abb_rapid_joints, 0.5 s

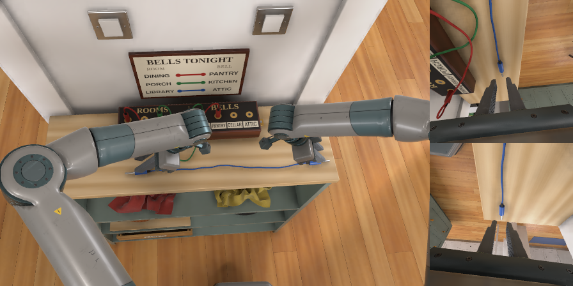R joints 119 8 -128 98 -74 92 -14, 586 -162 70, 2 -59 -80, 100 0 3, 24. L joints 114 38 -121 111 -91 104 -19, 562 358 71, -2 59 -80, -100 -7 -3, 24. Torso joints 628. Base. Camera 203 196 957, 43 -5 -90, -3 -100 4
T_ROB_R: MoveAbsJ [118.6,8.5,-127.5,98.3,-73.9,91.7,-14.3], vmax, fine, tool0;
T_ROB_R: g_MoveTo 24.3;
T_ROB_L: MoveAbsJ [114.0,38.0,-120.5,111.2,-90.9,103.5,-18.7], vmax, fine, tool0;
T_ROB_L: g_MoveTo 24.2;
Set_torso [628.0];
Set_base [0.0,0.0,0.0];

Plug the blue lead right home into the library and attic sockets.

T_ROB_R: MoveAbsJ [116.9,6.4,-128.8,97.6,-75.0,93.3,-15.6], vmax, fine, tool0;
T_ROB_L: MoveAbsJ [112.3,35.5,-122.0,110.6,-91.8,104.7,-18.9], vmax, fine, tool0;
Set_base [0.1,0.1,0.0];
